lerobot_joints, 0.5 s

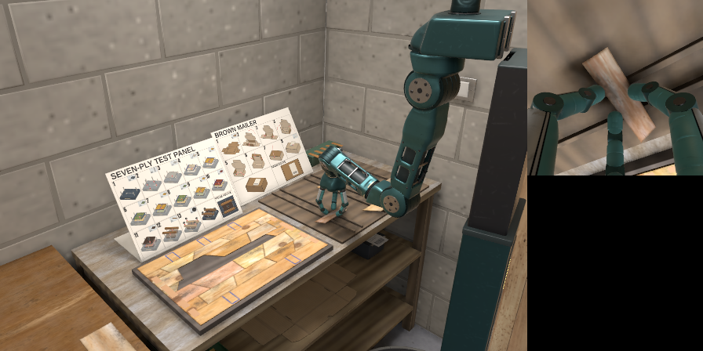R joints 14 3 105 -34 -85 -125, 402 -145 35, 0 0 -100, -29 96 0, 31, tips 0 -22 152, 22 13 153, -20 12 153. Torso joints 723. Base. Camera -203 1150 867, 51 -74 -44, -83 -56 -3
{"j1.pos": 14.2, "j2.pos": 2.7, "j3.pos": 105.2, "j4.pos": -33.6, "j5.pos": -85.3, "j6.pos": -125.2, "grip.pos": 21, "thumb_x.pos": 0.0, "thumb_y.pos": -22.3, "thumb_z.pos": 152.4, "index_x.pos": 21.9, "index_y.pos": 12.6, "index_z.pos": 153.4, "middle_x.pos": -20.3, "middle_y.pos": 11.7, "middle_z.pos": 153.0, "t1.pos": 723.5, "forward.pos": 0.0, "left.pos": 0.0, "turn_left.pos": 0.0}

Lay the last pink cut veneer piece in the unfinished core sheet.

{"j1.pos": 14.3, "j2.pos": 3.2, "j3.pos": 107.4, "j4.pos": -33.5, "j5.pos": -87.5, "j6.pos": -126.7, "grip.pos": 20, "thumb_x.pos": 0.0, "thumb_y.pos": -22.9, "thumb_z.pos": 152.1, "index_x.pos": 19.9, "index_y.pos": 11.6, "index_z.pos": 152.3, "middle_x.pos": -19.7, "middle_y.pos": 11.5, "middle_z.pos": 152.3, "t1.pos": 723.4, "forward.pos": 0.0, "left.pos": 0.0, "turn_left.pos": 0.0}
